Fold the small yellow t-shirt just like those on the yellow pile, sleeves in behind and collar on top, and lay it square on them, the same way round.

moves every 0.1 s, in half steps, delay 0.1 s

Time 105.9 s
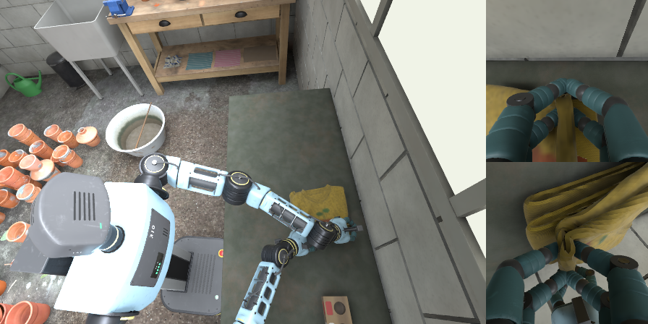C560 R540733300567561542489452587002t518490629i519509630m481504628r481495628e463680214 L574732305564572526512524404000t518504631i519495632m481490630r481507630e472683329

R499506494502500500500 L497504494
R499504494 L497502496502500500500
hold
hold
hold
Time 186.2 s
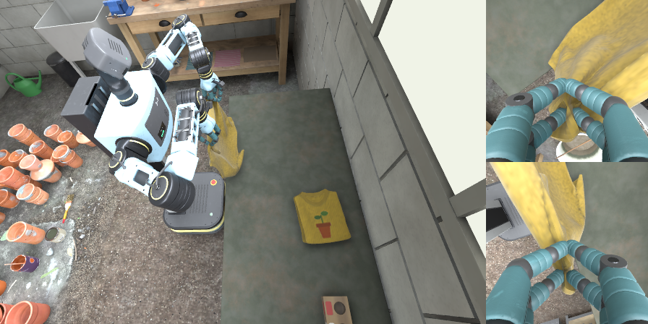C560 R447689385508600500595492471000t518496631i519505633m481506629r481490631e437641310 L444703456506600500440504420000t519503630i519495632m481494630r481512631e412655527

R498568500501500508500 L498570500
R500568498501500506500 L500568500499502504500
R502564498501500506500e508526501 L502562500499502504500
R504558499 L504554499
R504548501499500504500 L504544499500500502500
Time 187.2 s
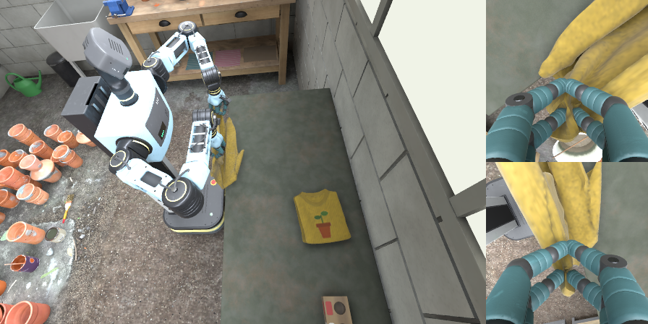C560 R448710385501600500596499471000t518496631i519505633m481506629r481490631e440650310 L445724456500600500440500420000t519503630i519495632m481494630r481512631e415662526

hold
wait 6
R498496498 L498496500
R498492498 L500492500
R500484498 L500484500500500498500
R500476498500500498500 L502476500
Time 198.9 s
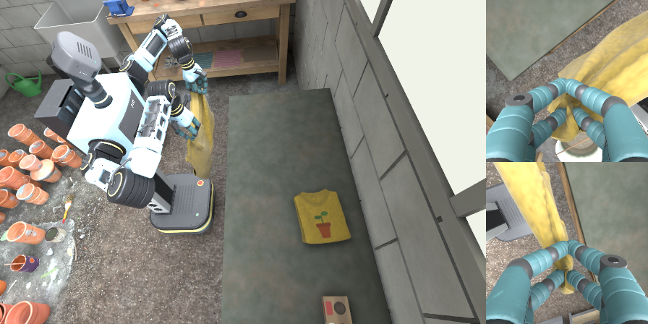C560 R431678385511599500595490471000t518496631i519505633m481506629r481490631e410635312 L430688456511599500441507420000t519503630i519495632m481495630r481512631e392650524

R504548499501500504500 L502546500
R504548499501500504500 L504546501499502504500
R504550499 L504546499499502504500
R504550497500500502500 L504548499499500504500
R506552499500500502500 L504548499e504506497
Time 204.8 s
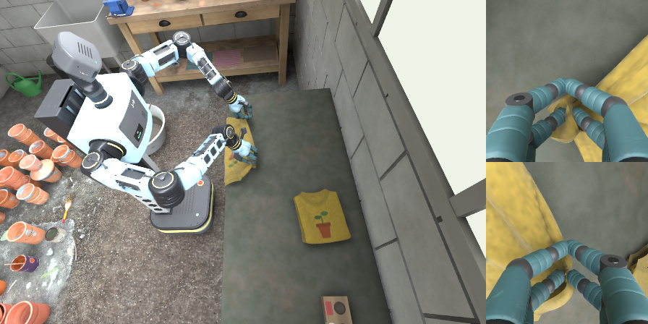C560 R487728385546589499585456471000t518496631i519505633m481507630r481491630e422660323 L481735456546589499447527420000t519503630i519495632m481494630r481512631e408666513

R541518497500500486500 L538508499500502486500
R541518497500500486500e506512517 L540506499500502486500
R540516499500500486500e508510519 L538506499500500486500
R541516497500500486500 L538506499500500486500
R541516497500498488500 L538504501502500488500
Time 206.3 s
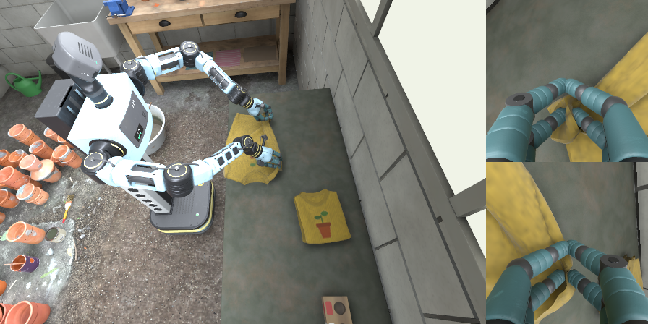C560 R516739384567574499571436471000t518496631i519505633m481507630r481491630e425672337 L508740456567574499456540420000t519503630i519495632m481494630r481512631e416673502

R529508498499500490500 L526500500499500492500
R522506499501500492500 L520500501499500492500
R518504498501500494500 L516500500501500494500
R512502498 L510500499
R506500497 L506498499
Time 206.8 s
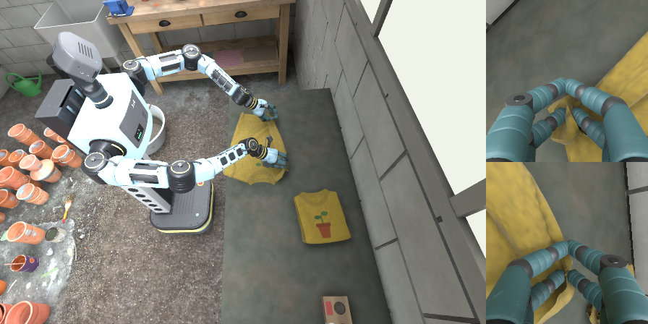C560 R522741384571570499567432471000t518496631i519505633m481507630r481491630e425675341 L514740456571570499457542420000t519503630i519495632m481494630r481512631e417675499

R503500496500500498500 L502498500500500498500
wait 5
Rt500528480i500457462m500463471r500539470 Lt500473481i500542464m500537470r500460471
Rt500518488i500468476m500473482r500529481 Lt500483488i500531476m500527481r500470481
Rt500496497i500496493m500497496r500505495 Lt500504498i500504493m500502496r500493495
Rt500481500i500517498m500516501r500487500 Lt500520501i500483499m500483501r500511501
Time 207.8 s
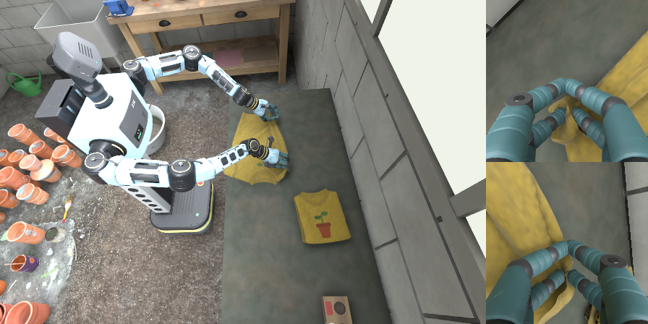C560 R523741384572570499567431471000t518496631i519505633m481507630r481491630e425675342 L515740456572570499458542420000t519504630i519495632m481494630r481512631e417675499

Rt500480501i500520499m500520501r500483501 Lt500520501i500480500m500480501r500514501
Ri500519501m500521502r500481502 Lm500479501r500516501
Rm500511501r500490501 Lm500489500r500509500
Rm500503500r500497500 Lm500497500r500503500
Rm500499500
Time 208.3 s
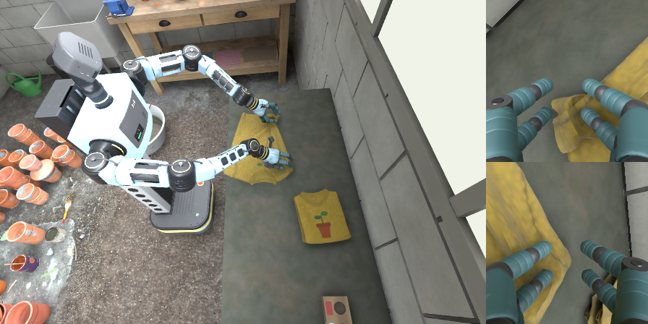C560 R523741384572570499567431471033t518475631i519524631m481527631r481474631e425675342 L515740456572570499458542420033t519525631i519476631m481473631r481526631e417675499

hold
Rr500501500
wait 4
R496496499e503496508
R496494499i500501500 L498496498t500501500i500499500
R496490499500500502500 L498492498502502502500
R498488500t500499500i500502500m500501500r500499500 L498488498m500499500r500501500
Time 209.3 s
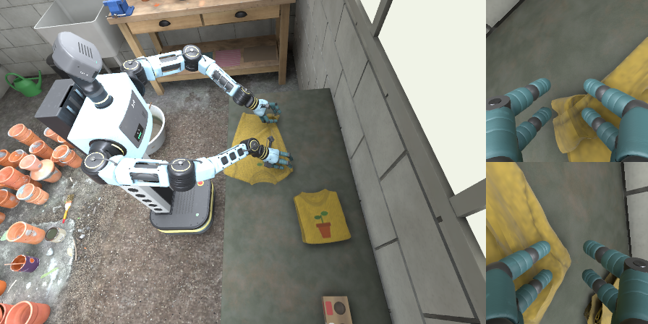C560 R523740384571570499567431471034t518475631i519525631m481525631r481475631e426674342 L515740456572570499457542420035t519526631i519475631m481474631r481525631e417675499

R498484498499500504500i500501500 L498482500503502504500t500501500i500499500
R498480498499498506500t500498500i500502500m500502500r500498500 L498478500503504504500t500502500i500498500m500498500r500502500
R496476497499498508500r500498500 L498474500505504507500e504478497
R496472497499498508500t500497500i500503500m500503500r500497500 L498472500505506509500t500503500i500497500m500497500r500503500e507478495
R498470500499498508500 L498470498505506509500t500502500e507476493
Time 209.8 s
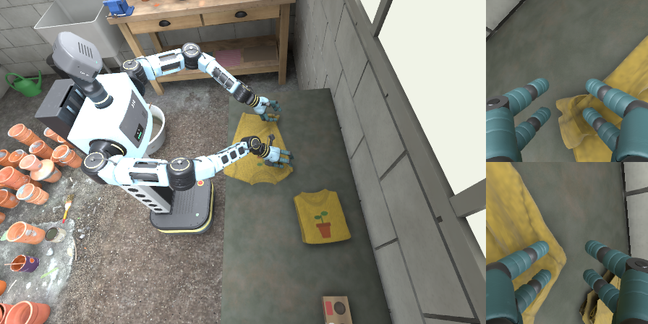C560 R523736384568573499570434472039t518473631i519527631m481527631r481473631e426672341 L515736456568573499453543422039t519528631i519473631m481473631r481527631e418671499

R498468498499498510500t500497500i500503500m500503500r500497500 L498468498507506511500t500503500i500497499m500497500r500504500
R498468500498498512500r500497500 L498468498507506511500
R498468498498498512500t500498500i500503500m500503500r500497500 L498468500508508513500t500502500i500497500m500497500
R496470499498498514500t500498500i500502500 L498470500508514513500i500498500
R490472499498498516500i500502500 L496474499510518515500t500501500r500502500
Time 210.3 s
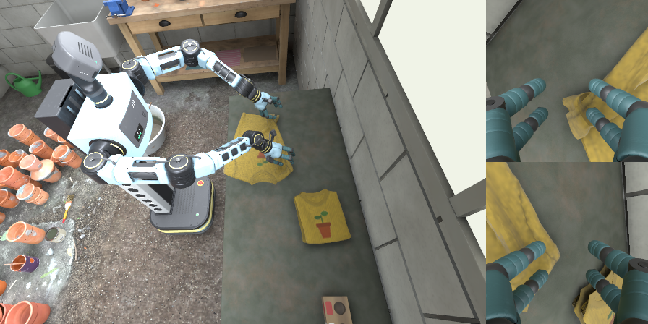C560 R523730384562579500576440474045t518469631i519531631m481531631r481469631e426669343 L515729456562579499445542428046t519531631i519469631m481469631r481531631e419667498

R482474500498496518500 L492476503512522518500t500501500i500499500r500501500
R472476496497496520500t500499500m500501500r500499500 L487476506513524520500t500501500i500499500m500499500r500502500
R462476495497496520500i500501500 L481476509513526520500t500501500r500501500
R452476494499496520500t500499500i500501500m500502500r500498500 L478476511513528520500t500501500i500499500m500499500
R444476495499496520500 L474480513513528520500t500501500i500499500r500501500
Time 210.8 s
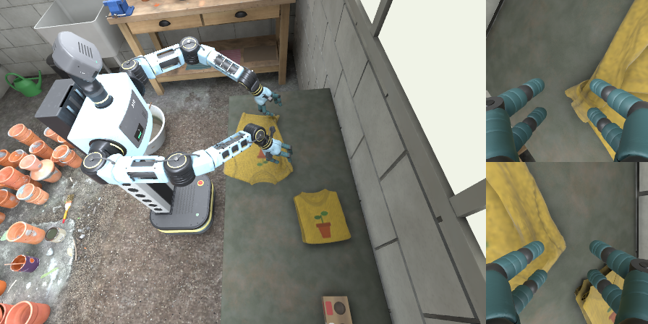C560 R517725384550587500584451477048t518468631i519532631m481532631r481468631e426665341 L512725457550587496428539443048t519532631i519468631m481468631r481532631e419663498

R438478494499496522500t500499500i500501500e498476471 L472482512513526520500t500501500i500498500m500498500e502496498
R436482493497496522500i500501500 L470484514513526520500t500501500r500501500
R434484493497496522500t500499500i500502500r500499500 L470484514513526520500t500501500r500501500
R434486493497496522500 L470486512513526520500t500501500r500501500
R434490493499496522500t500499500m500501500r500499500 L470488510513526520500t500501500r500501500
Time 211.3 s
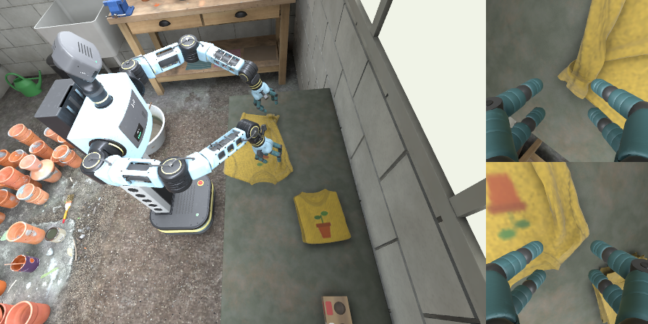C560 R504722383536593500591464481050t518467631i519533631m481533631r481467631e425661333 L506722460536593497413532463050t519533631i519467631m481467631r481533631e419662498

R437492491499496522500 L471492508513528520500r500501500e508484485
R441494492499496522500 L473496506513528520500
R445498491497494520500 L473496504509530519500
R446500493499494520500 L473498504508530517500
R446502493499494520500e496494487 L473500504506532517500
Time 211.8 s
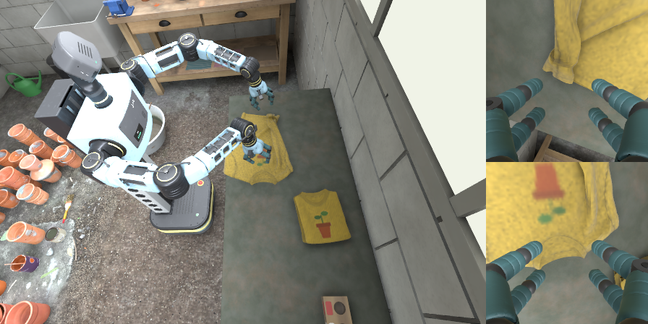C560 R491721381522598500596478485051t518466631i519534631m481534631r481466631e424659328 L500721462522598499403521485051t519534631i519467631m481467631r481533631e420659497

R446502493499494520500 L473502502506532517500
R447502491500492518500 L476502501504530519500
R451502491500492518500 L476504501504528517500
R455504492500494516500 L476504501504526517500
R459506492498494514500 L478506501504524515500
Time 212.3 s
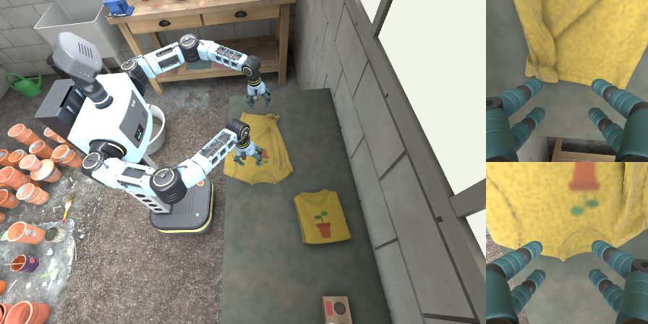C560 R480722380509600501599491490051t518466631i519534631m481534631r481466631e423659324 L495722463509600498401509508051t519534631i519467631m481467631r481533631e420660496

R462506495498496512500 L482504500502522512500
R468506496498496512500 L484504498503518508500
R474504497 L486504498503514506500
R478504495499498508500 L488504498503510506500
R484502496 L490502499501508504500
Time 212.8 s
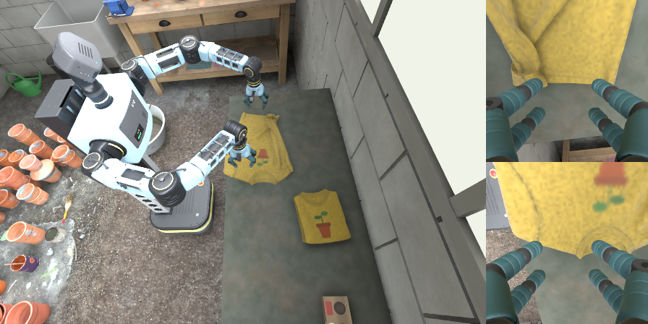C560 R474723379502600500600498493051t518466631i519534631m481534631r481466631e422659322 L492723462501600500402501521051t519534631i519467631m481467631r481533631e421661494

R488502498501498504500
R494500499 L496500499500504502500
hold
hold
L496498499
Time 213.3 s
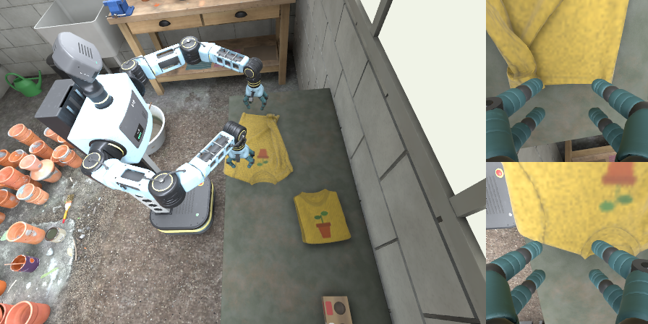C560 R473723379500600500600500494051t518466631i519534631m481534631r481466631e422660322 L491723462500600500403500524051t519534631i519467631m481467631r481533631e421661494

hold
hold
R498504500 L496504499
R498512500 L496512499
R498526502 L494526499500498500500e503508494
R500538502 L492536501e503510496
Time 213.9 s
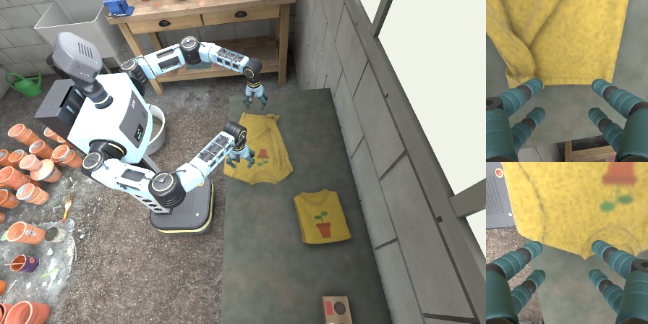C560 R473725379500600500600500494051t518466631i519534631m481534631r481466631e422661322 L491725462500600500403500524051t519534631i519467631m481467631r481533631e421662494

R500544502500502500500 L490544501
R500548502 L490546501
R500548502 L492548501
R500548502 L492548501500498500500
R499548504 L490548499
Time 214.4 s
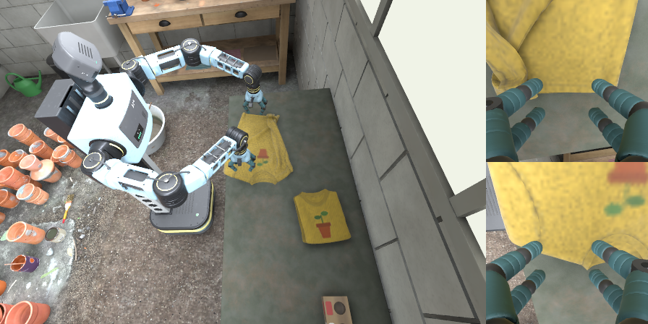C560 R473734380499600500600501493051t518466631i519534631m481534631r481466631e423666324 L490734463499600500403499523051t519534631i519467631m481467631r481533631e421666494

R500546502500502498500 L490546499
R500536502 L492536499
R498526502e504508513 L494526499
R498522500 L496520499
R498520500500500500500 L496520499
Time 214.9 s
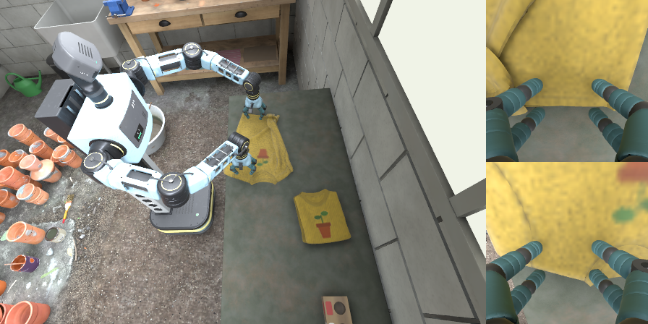C560 R474743380500600500600500492051t518466631i519534631m481534631r481466631e423669326 L489743463499600500403499522051t519534631i519467631m481467631r481533631e421669494

R498520500 L496520499
R498518500 L496518499
R498516498 L498514500
R498512498 L498512500
R498510498 L498508500
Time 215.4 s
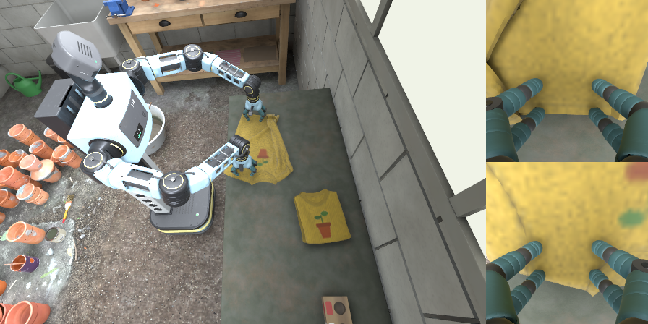C560 R474747380500600500600500492051t518466631i519534631m481534631r481466631e423671327 L488747463499600500403499522051t519534631i519467631m481467631r481533631e421671493

R498506500 L498506500
R498504500 L498504500
R498504500 L498504498
hold
Rm500501501 Li500499500
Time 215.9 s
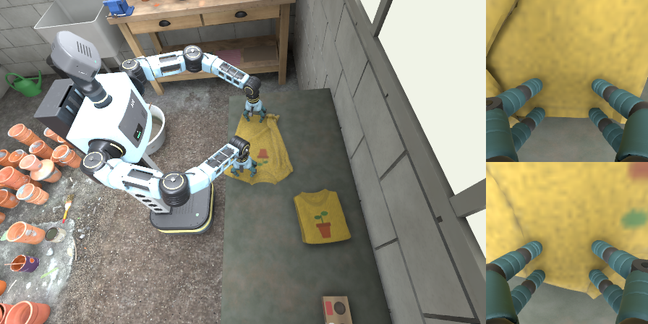C560 R474748380500600500600500492051t518466631i519534631m481534631r481466631e423671327 L488748463500600500403500522051t519534631i519466631m481467631r481534631e421671492

Rt501499500 L498504500
Lm500499501r500501501
Rr500499501
Li500499501
Rt500501500i500499500m500499500r500501500 Li500500501m500501500r500499500
Rt500505499i500492499m500492499r500508499 Lt500495500i500508500m500508499r500492499
Rt500510498i500485497m500485497r500515497 L498502500t500490498i500514497m500515497r500485497
Rt500512498i500481496m500481496r500519496 Lt500488498i500518496m500518496r500482496
Rt500511499i500485497m500483497r500516497 Lt500490498m500514497r500485497
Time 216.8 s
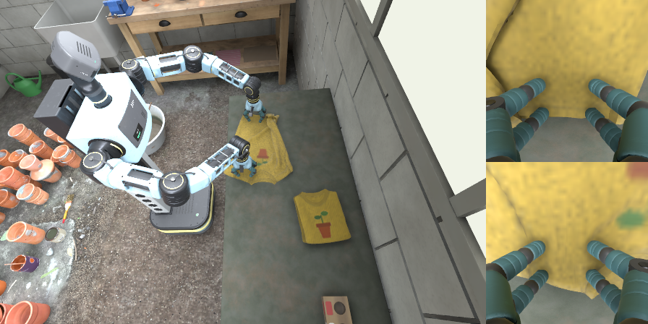C560 R474748380500600500600500492033t519474630i519523629m481524630r481476629e423671327 L489748463500600500403500522034t519526630i519476630m481477629r481523629e421672492

Ri500492499m500491499r500509499 Lt500494500i500508499m500507499r500492499
Rt500503500i500498501m500497500r500503500 L496500499i500502501m500502501r500498501
Rt500499501i500503502m500503502r500497502 Lt500501501i500498502m500497502r500503502
Rt500495501i500509502m500509502r500492502 Lt500505501i500493502m500492502r500508502
Rt500492502i500512503m500512503r500488503 Lt500507501i500490502m500489502r500511502
Ri500512502m500512502r500488502 Lt500507502i500489502m500489502r500512502
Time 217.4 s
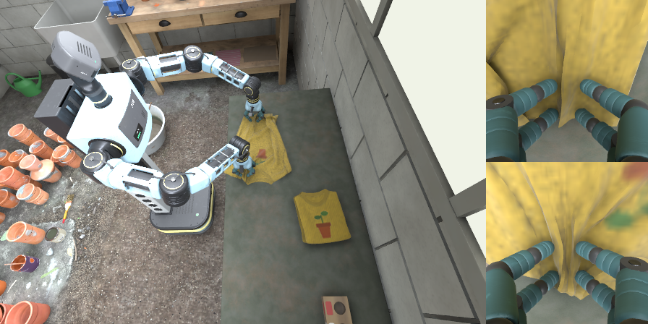C560 R474748380500600500600500492025t519478630i519519629m481519629r481481629e423671327 L488748463499600500403499522026t519523630i519481630m481481629r481519630e421672493

Rt499493502i500510502m500511502r500489502 Lt500506502i500490502m500490502r500511502
Rt499495501i500508501m500510501r500491501 Lt500505501i500491501m500491501r500509501
Rt499495500i500507501m500508501r500493501 Li500493501r500507501
Rt500500499i500501500m500501500r500499500 Lt500499500i500499500m500499500r500501500
Rt500506499i500492499m500492499r500508499 Lt500494499i500508499m500508499r500492499
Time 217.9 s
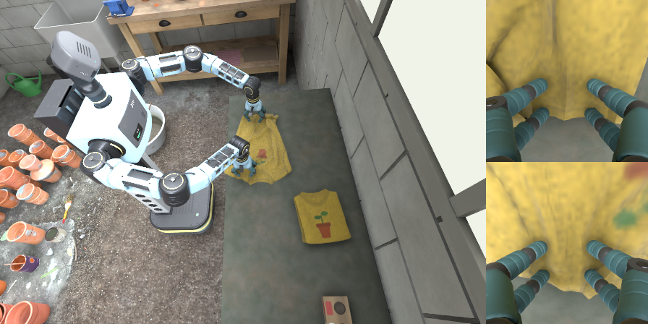C560 R474748380500600500600500492043t518470631i519529631m481529631r481471631e423671327 L488748463500600500403500522042t519529631i519471631m481470631r481530631e421671492

Rt500512497i500484496m500483496r500517496 Lt500488497i500517496m500517496r500483496
Rt500518495i500474492m500474492r500526492 Lt500483495i500525492m500525492r500475492
Rt500516495i500475491m500475491r500525491 Li500521493m500521493r500479493
Rt500509498i500486496m500486496r500514496 Lt500493499i500510498m500510498r500490498
Rt500503501i500497500m500496500r500504500 Li500501501m500501501r500499501
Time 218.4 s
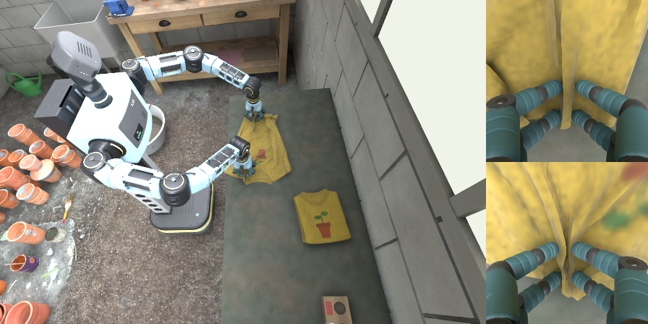C560 R474749380500600500600500492002t518488626i519507625m481509626r481491626e423671327 L488749463499600500403499522004t519513627i519493625m481491625r481509625e421672493

Rt500498502i500503502m500500501r500500501 Lt500502502i500495503m500497502r500503502
Rt500493503i500510504m500508503r500492503 Lt500507503i500489504m500491504r500509504
Rt500489503i500515505m500513504r500487504 Lt500510503i500486504m500487504r500513504
Rt500490503i500514504m500514504r500486504 Lt500510503i500488504r500513504
Rt500491502i500511503m500512503r500488503 Lt500509501i500491502m500490502r500511502
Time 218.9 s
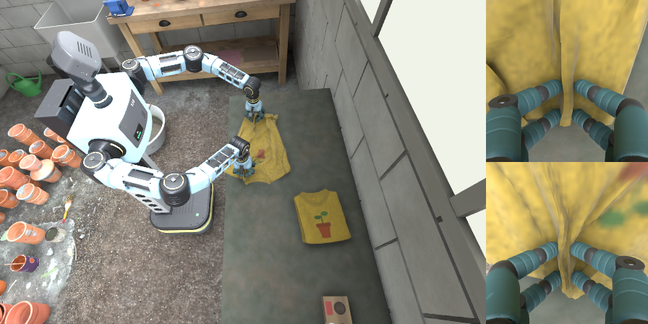C560 R474748380500600500600500492017t518482630i519516629m481516629r481484629e423671327 L488748463499600500403500522019t519518630i519483629m481484630r481517630e421671493

Rt501493502i500509502m500510502r500490502 Lt500507501i500493502m500492502r500509502
Rt501494501m500509501r500492501 Li500494501r500507501
Rt500498501i500502501m500503501r500498501 Lt500502501i500498501m500498501r500502501
Rt500506498i500492498m500492498r500509498 Lt500493499i500510498m500509498r500490498
Rt500513496i500482494m500481494r500519494 Lt500485496i500521493m500520493r500479493
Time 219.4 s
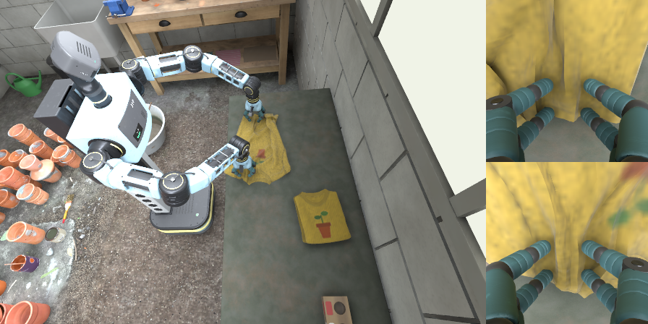C560 R474748380500600500600500492031t519476631i519523631m481524631r481476631e423671327 L488748463500600500403500522031t519525631i519478631m481478631r481524631e421671492

Rt500519493i500473489m500472489r500528489 Lt500480492i500529487m500528487r500471487
Ri500478491m500477491r500522491 Lt500486495i500520492m500520492r500479492
Rt500506499i500491497m500490497r500509497 Lt500495499i500506498m500507498r500493498
Rt500502500i500496499m500493498r500507498 Lt500497500i500503500m500505499r500494499
Rt500498502i500503502m500500501r500500501 Lt500501501i500496502m500499501r500501501
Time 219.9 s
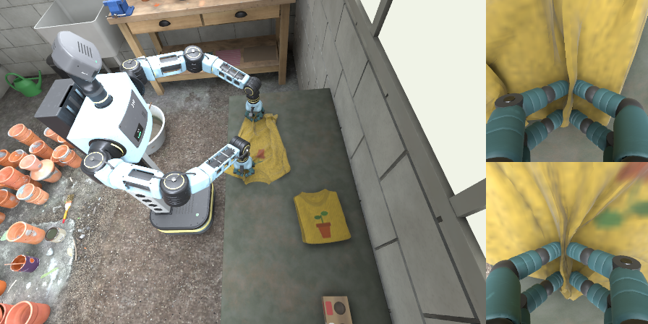C560 R474749380500600500600500492002t519489627i519507626m481509627r481491627e423671327 L488749463499600500403499522001t519512628i519495626m481492627r481509627e421672493

Rt500495503i500508504m500506503r500495503 Lt500504503i500491504m500493503r500506503
Rt500494503i500510504m500508503r500492503 Lt500506502i500488504m500491503r500509503
Ri500507503m500505502r500495502 Lt500505502i500494503m500494503r500506503
Rt500501500i500498500m500497500r500503500 Lt500500501i500503500m500502500r500498500
Rt500505498i500490497m500490497r500510497 Lt500495498i500510497m500509497r500491497
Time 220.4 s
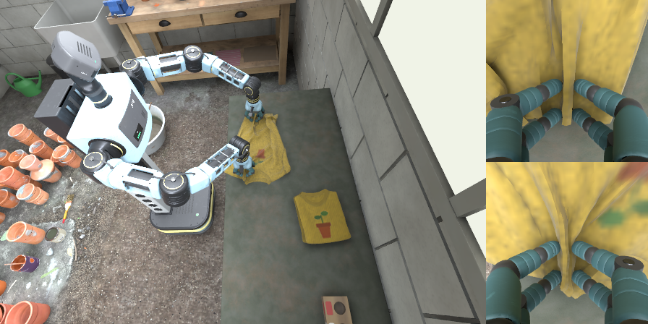C560 R474748380500600500600500492013t519485630i519514630m481514630r481486630e423671327 L488748463500600500403500522013t519516630i519487630m481486630r481514630e421671493

Rt500508497i500486495m500487495r500513495 Lt500490497i500516494m500515494r500485494
Rt500509497i500486494m500486494r500514494 Lt500489496i500516493m500516493r500484493
Rt500509497i500487494m500485493r500515493 Lm500514494r500486494
Rt500510496i500485492m500482491r500518491 Lt500490496i500515493m500516493r500484493
Rt500514493i500478488m500476487r500524487 Lt500487494i500520489m500521489r500479489
Rt500517491i500474484m500472483r500528483 Lt500483492i500524485m500525485r500474485
Rt500522487i500468477m500466476r500534476 Lt500478488i500530478m500532478r500468478
Rt500523486i500467475m500465474r500535474 Lt500477487i500532476m500533476r500466476
Lt500476486i500533474m500534474r500465474
Lm500535474
Lr500465473
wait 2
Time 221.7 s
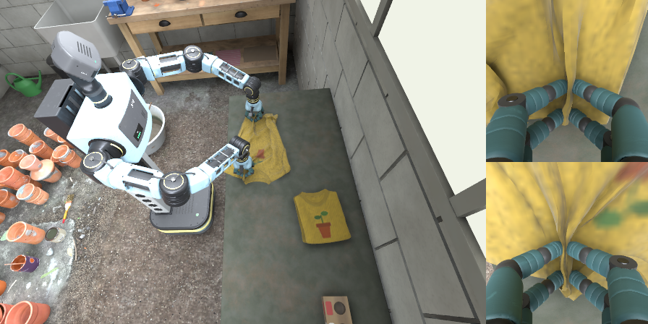C560 R474748380500600500600500492000t519490629i519506628m481508629r481491629e423671327 L488748463499600500403499522000t519511629i519494628m481492629r481508629e421672493

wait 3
R498498498 L498498500
R498494498500502500500 L498494500500498498500
R498488498500504500500 L498486500
R498480498500506500500 L498478500500496500500
R496470497500508500500 L498468500500496500500
R496462497500510500500 L496462499500494500500
R496460497500510500500 L496458501
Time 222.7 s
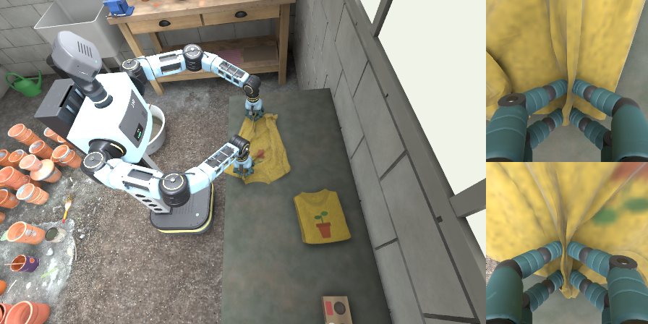C560 R474745380500600500599500488000t519490629i519506628m481508629r481491629e423669326 L489745463500600500402500520000t519511629i519494628m481492629r481508629e421669494

R496458497500510500500 L496458501500494500500
R498458500 L496458503
R496458499 L496458503e499476504
R496458499500500500500e500476498 L496458503500498500500
R496458497 L493458505
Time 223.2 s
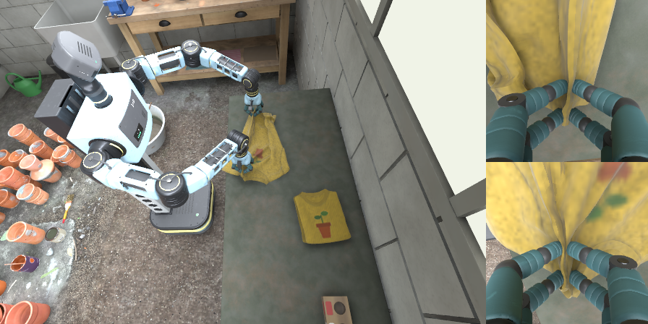C560 R474736380500600500599500483000t519490629i519506628m481508629r481491629e423665324 L488736463500600500402500517000t518511629i519494628m481492629r481508629e420665496

R496458497500498500500 L491458505
R494460499 L491458505500498500500
R494460501500498500500 L489458505
R494460499 L489460505
R496464499 L489464505500498500500
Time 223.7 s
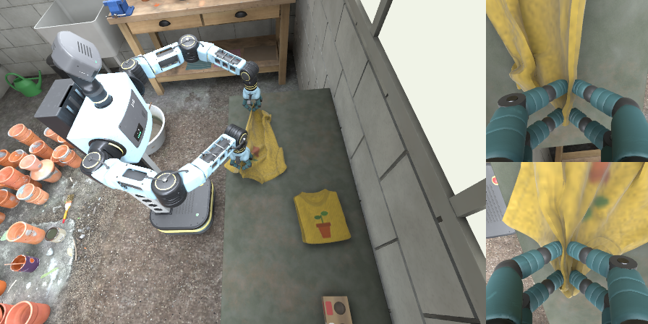C560 R473727380500600500599500484000t519490629i519506628m481508629r481491629e422661323 L487727465500600500401500516000t518511629i519494628m481492629r481508629e418661499

R496470499 L491470505
R496478499 L494478503
R496484499500498500500 L494486501
hold
hold
